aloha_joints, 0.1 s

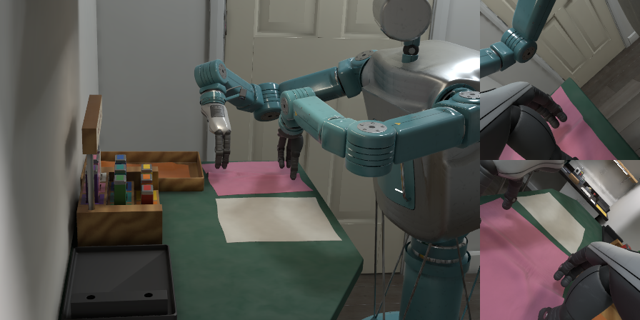R joints 80 28 -43 87 85 -87 -36, 589 -105 840, 0 3 -100, 13 99 3, 45, tips 15 16 125, 21 76 126, 4 76 126. L joints 103 24 -85 112 94 -56 -12, 429 -46 832, 0 -4 -100, 13 99 -4, 60, tips 15 2 124, 21 -73 125, 4 -74 125. Torso joints 131. Base. Camera 1045 1520 1416, -28 -90 -32, -96 28 4
[1.794, 0.424, -1.483, 1.950, 1.649, -0.978, -0.215, 0.63, 0.015, 0.002, 0.124, 0.021, -0.073, 0.125, 0.004, -0.074, 0.125, 1.393, 0.490, -0.759, 1.518, 1.480, -1.515, -0.626, 0.47, 0.015, 0.016, 0.125, 0.021, 0.076, 0.126, 0.004, 0.076, 0.126, 0.131, 0.000, 0.000, 0.000]

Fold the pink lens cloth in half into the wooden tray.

[1.804, 0.405, -1.488, 1.948, 1.630, -0.979, -0.171, 0.57, 0.015, 0.000, 0.124, 0.021, -0.071, 0.125, 0.004, -0.071, 0.125, 1.412, 0.466, -0.767, 1.500, 1.478, -1.523, -0.628, 0.42, 0.015, 0.018, 0.125, 0.021, 0.075, 0.126, 0.004, 0.075, 0.126, 0.131, 0.000, 0.000, 0.000]
